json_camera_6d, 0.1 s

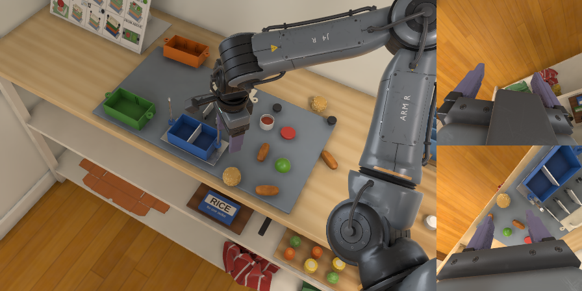R 26 -23 943, -3 56 83, -37 -77 51, 63. L -42 603 826, -2 57 82, -32 -78 53, 94. Base. Camera 1794, 2 -57 -82
{"right": {"position": [0.026, -0.023, 0.943], "rotation": [-0.928, 0.294, -0.228, -0.371, -0.773, 0.514], "gripper": 0.063}, "left": {"position": [-0.042, 0.603, 0.826], "rotation": [-0.948, 0.248, -0.199, -0.318, -0.784, 0.534], "gripper": 0.094}, "base": [0.000, 0.000, 0.000]}

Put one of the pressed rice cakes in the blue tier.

{"right": {"position": [0.038, 0.010, 0.963], "rotation": [-0.962, 0.215, -0.168, -0.272, -0.796, 0.541], "gripper": 0.063}, "left": {"position": [-0.042, 0.603, 0.826], "rotation": [-0.948, 0.248, -0.200, -0.318, -0.783, 0.534], "gripper": 0.094}, "base": [0.000, 0.000, 0.000]}
